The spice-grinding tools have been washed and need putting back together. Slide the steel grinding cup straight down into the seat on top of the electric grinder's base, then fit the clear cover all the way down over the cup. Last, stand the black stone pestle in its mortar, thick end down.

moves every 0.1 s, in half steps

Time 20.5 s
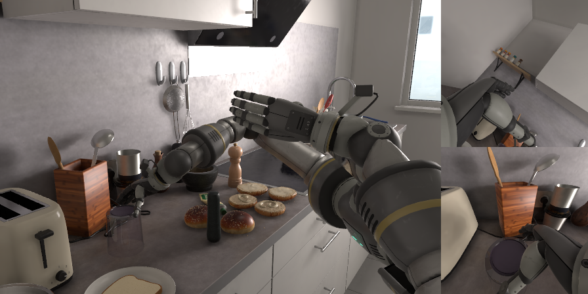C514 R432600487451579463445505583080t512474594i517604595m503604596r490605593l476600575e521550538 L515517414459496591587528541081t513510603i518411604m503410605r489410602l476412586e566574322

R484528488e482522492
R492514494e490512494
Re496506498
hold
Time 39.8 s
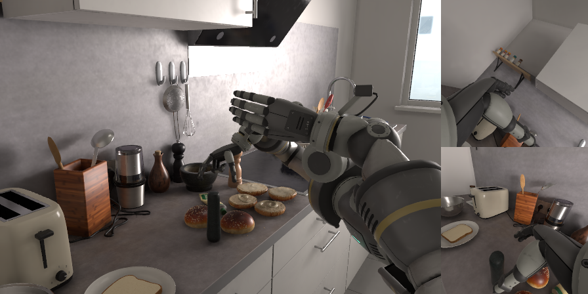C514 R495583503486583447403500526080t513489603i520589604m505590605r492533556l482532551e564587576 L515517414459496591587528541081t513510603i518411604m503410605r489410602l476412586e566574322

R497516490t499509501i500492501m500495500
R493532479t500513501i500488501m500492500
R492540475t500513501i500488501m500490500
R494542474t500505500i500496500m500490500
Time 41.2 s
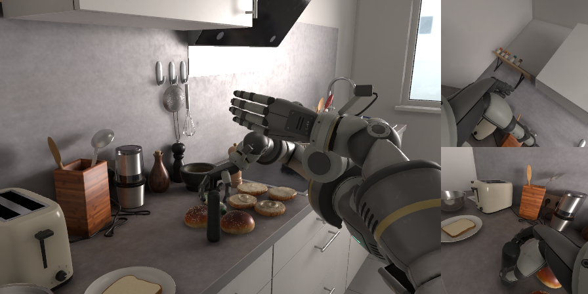C514 R493595495486583447403500526051t513508605i520572606m505571605r492533555l482532550e563586576 L515517414459496591587528541081t513510603i518411604m503410605r489410602l476412586e566574322

Rt500504500i500496500m500495500
Rt500504500i500496500m500495500
Rt500504500i500495500m500495500
Rt500504500i500495500m500495500
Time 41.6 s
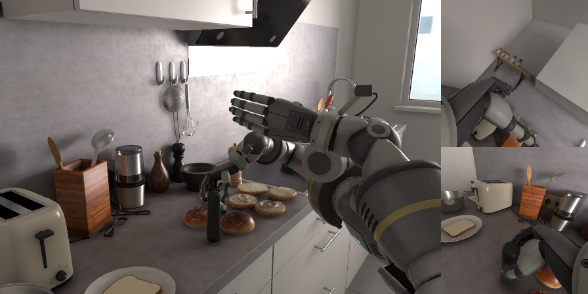C514 R493595495486583447403500526040t513513605i520567606m505565605r492533555l482532550e563586576 L515517414459496591587528541081t513510603i518411604m503410605r489410602l476412586e566574322

Rt500504500i500495500m500495500
Rt500504500i500494500m500495500
Rt500504500i500494500m500499500
Rt500499500i500494500
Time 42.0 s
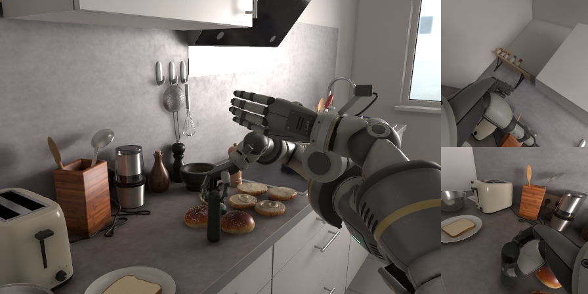C514 R493595495486583447403500526032t513516605i520560606m505561606r492533555l482532550e563586576 L515517414459496591587528541081t513510603i518411604m503410605r489410602l476412586e566574322

Rt500507499i500497499m500496499
Rt501518495i499492497m500491497r500501498l500501498
Rt501520495r500500497l501500498
Rt502520495i499491498m500491497l501501498
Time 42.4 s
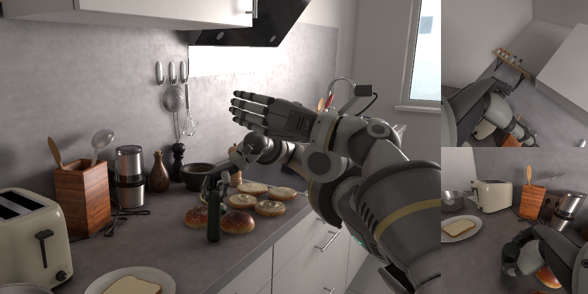C514 R493595495486583447403500526029t513518604i520559605m505560605r492534553l482533548e563586576 L515517414459496591587528541081t513510603i518411604m503410605r489410602l476412586e566574322

Rt502521494i498489497m500490496r500500498l501501498
Rm500489496r500500498
Rt502522494r500500498l500500498
R500498500i499488497r500500498l500500498
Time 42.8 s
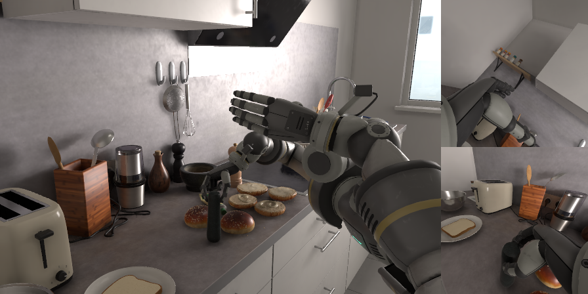C514 R493595495486583447403500526029t513518604i520559605m505559605r492534551l483534546e563586576 L515517414459496591587528541081t513510603i518411604m503410605r489410602l476412586e566574322

R500482500t502523493m500489496r500500498
R500462503t503524493r500500498l500500498
R498448520501506502500t504527491i498487496m500487495r500501498
R495442541501514502500t504529490i498486496m500486495l500501499
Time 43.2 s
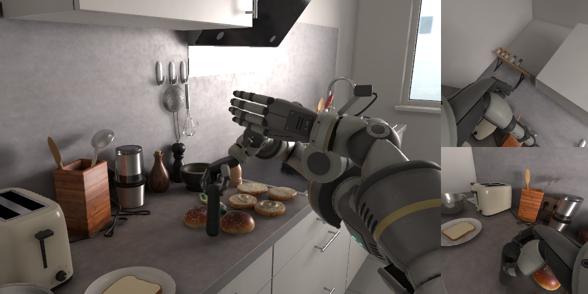C514 R492589497485584447404500528028t512518604i520559605m505559605r492534548l482534544e563583576 L515517414459496591587528541081t513510603i518411604m503410605r489410602l476412586e566574322

R493448560500526500500
R490456573499534498500r499501499
R488464580500536500500
R489466584502538499500
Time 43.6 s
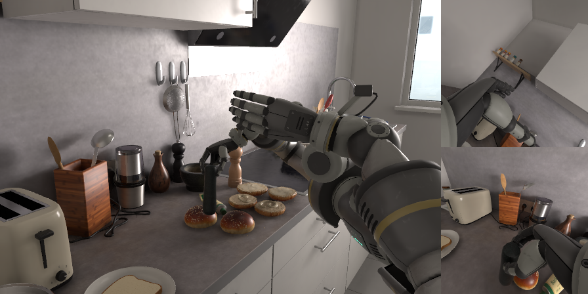C514 R490580510475583451411501546028t512518604i520559605m505559605r492535547l482535543e564585576 L515517414459496591587528541081t513510603i518411604m503410605r489410602l476412586e566574322

R489470584502538499500
R489470584502538499500
R490474586502538499500
R490474586502538499500
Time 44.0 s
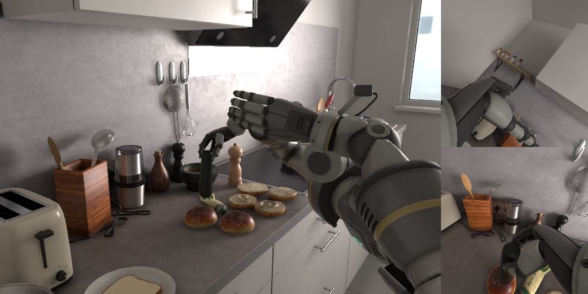C514 R487574531462584462430501572028t512518604i521559605m505559605r491535547l482535543e564586576 L515517414459496591587528541081t513510603i518411604m503410605r489410602l476412586e566574322

R489476584502538499500t505528490r500501500
R489478584502538499500
R489480584500538500500
R490480586501538502500
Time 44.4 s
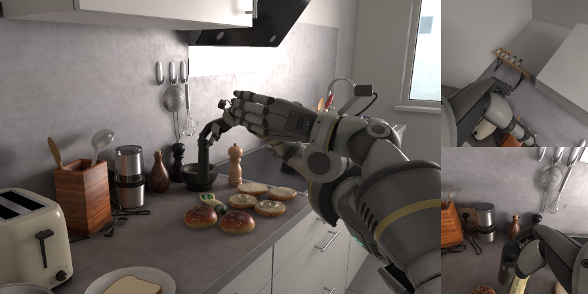C514 R484569551454585474453502588028t513518604i521559605m505559605r491536547l482535543e564585576 L515517414459496591587528541081t513510603i518411604m503410605r489410602l476412586e566574322

R490482586503538500500
R490484586502538499500
R490486586502538499500
R490488586502538499500
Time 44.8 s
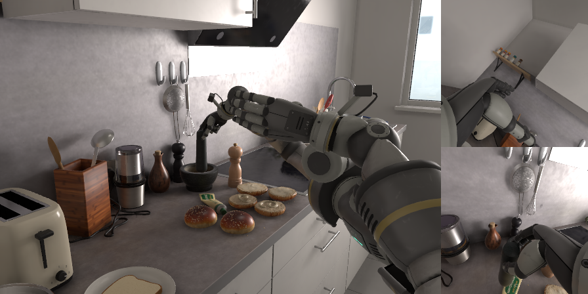C514 R481566570449585489480501598028t513518604i521559605m505559605r491536547l482535543e564582576 L515517414459496591587528541081t513510603i518411604m503410605r489410602l476412586e566574322

R489490587502538499500
R490494586502538499500
R491502583503536500500e487486497
R491506577501534502500
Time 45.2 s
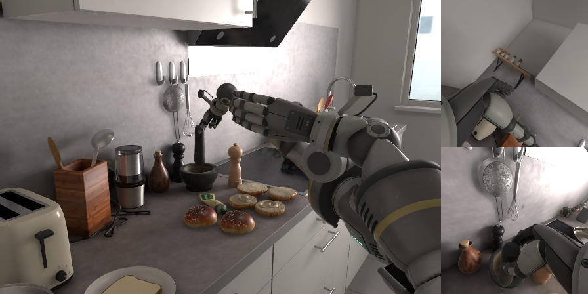C514 R479566590449586504509500600028t513518604i521559605m505559605r491536547l482535543e562577575 L515517414459496591587528541081t513510603i518411604m503410605r489410602l476412586e566574322

R491512564500530500500
R494510552502524499500
R496512539502516499500
R497512528501508502500
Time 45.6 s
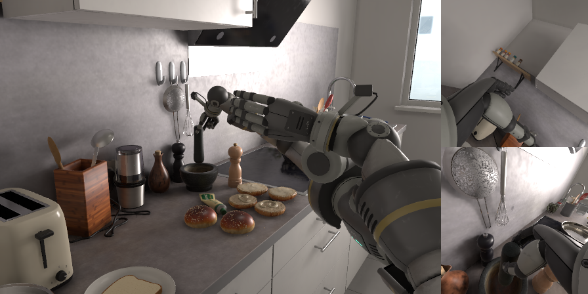C514 R477569602451586514527500596028t513518604i521559605m505559605r491536547l482535543e560575574 L515517414459496591587528541081t513510603i518411604m503410605r489410602l476412586e566574322

R499508514
hold
R502496499
hold
